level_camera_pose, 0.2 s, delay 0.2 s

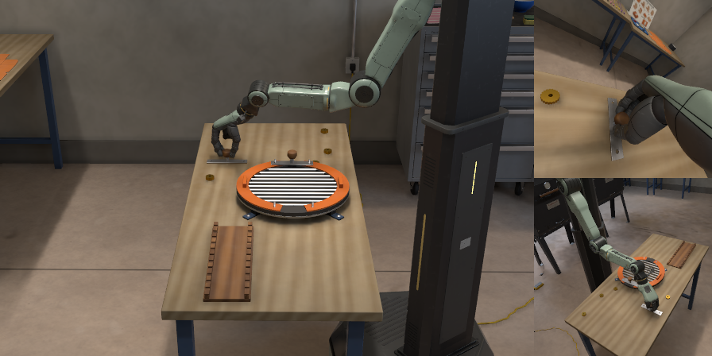R -143 1099 2369, 0 100 0, -86 0 52, 23, tips 20 34 149, 31 76 151, 8 77 149, -13 49 74. Base. Camera 1140, 0 45 89, 100 0 0
R464775842500600500414500552023t500500500i500500500m500500500r500500500 B500500500

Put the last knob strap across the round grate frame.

R464773842500600500414500552008t501515496i499492497m499494498r500501495
